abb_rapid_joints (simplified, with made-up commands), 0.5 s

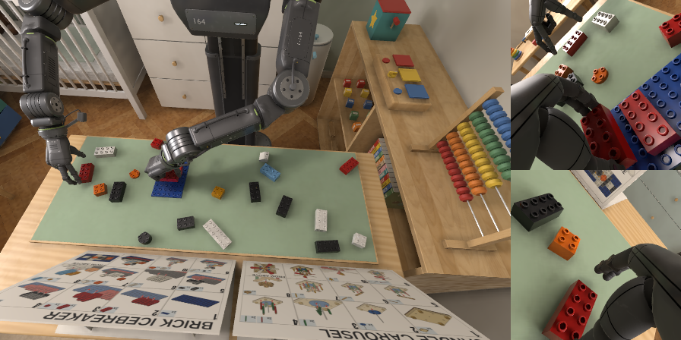R joints 6 73 -33 92 72 -28 -1, 449 -429 51, 0 0 -100, 98 22 0, 81, tips 12 -11 103, 20 88 105, 5 90 105, -8 33 56, -18 32 50. L joints 57 2 -82 66 77 -52 -33, 458 -144 65, -1 1 -100, -1 100 1, 57, tips 13 -5 104, 19 -74 105, 6 -74 105, -9 -36 47, -19 -35 43. Torso joints 741. Base. Camera 803 132 700, -51 0 -86, -5 100 3
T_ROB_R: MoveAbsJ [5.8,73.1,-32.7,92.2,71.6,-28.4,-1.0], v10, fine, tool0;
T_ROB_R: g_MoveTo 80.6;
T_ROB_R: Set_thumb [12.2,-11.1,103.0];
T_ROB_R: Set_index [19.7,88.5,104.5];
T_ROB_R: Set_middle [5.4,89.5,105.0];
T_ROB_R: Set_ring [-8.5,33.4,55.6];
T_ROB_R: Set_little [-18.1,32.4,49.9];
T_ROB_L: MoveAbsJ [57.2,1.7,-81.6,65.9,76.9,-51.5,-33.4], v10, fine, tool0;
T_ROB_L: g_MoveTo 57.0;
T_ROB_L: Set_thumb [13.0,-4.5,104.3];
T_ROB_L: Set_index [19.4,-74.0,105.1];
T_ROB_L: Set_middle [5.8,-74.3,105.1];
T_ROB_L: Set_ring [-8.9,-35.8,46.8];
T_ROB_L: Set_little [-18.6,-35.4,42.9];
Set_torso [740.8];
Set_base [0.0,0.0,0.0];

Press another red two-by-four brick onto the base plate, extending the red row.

T_ROB_R: MoveAbsJ [5.8,73.1,-32.7,92.1,71.7,-28.4,-1.1], v10, fine, tool0;
T_ROB_R: Set_index [20.0,88.7,104.1];
T_ROB_R: Set_middle [5.4,89.7,105.0];
T_ROB_R: Set_ring [-8.5,33.4,55.8];
T_ROB_R: Set_little [-17.5,32.5,49.4];
T_ROB_L: MoveAbsJ [55.9,1.0,-82.0,64.6,76.1,-49.9,-34.4], v20, fine, tool0;
T_ROB_L: g_MoveTo 42.5;
T_ROB_L: Set_thumb [16.9,-50.1,90.4];
T_ROB_L: Set_index [17.8,-50.0,101.7];
T_ROB_L: Set_middle [5.0,-51.2,99.7];
T_ROB_L: Set_ring [-8.6,-35.5,46.9];
T_ROB_L: Set_little [-18.2,-35.5,43.0];
Set_base [-0.2,0.2,0.0];
